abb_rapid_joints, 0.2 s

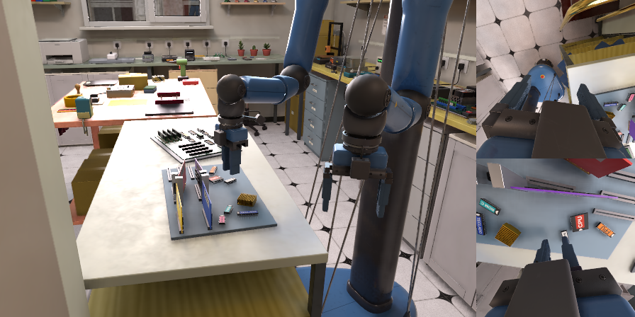R joints -28 11 89 0 -100 17, 456 -21 66, 0 -1 -100, 19 -98 1, 26. L joints 29 -6 118 0 -111 25, 354 365 114, 1 1 -100, 81 -59 1, 94. Torso joints 805. Base. Camera 827 879 477, -37 -85 -37, -92 40 0
T_ROB_R: MoveAbsJ [-27.6,10.8,89.4,-0.5,-100.2,16.7], vmax, fine, tool0;
T_ROB_R: g_MoveTo 25.9;
T_ROB_L: MoveAbsJ [28.5,-5.9,117.6,-0.1,-110.8,25.4], vmax, fine, tool0;
T_ROB_L: g_MoveTo 94.0;
Set_torso [805.4];
Set_base [0.0,0.0,0.0];

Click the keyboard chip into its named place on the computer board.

T_ROB_R: MoveAbsJ [-32.8,16.7,81.2,0.0,-97.8,31.3], vmax, fine, tool0;
Set_base [-0.1,0.0,0.0];
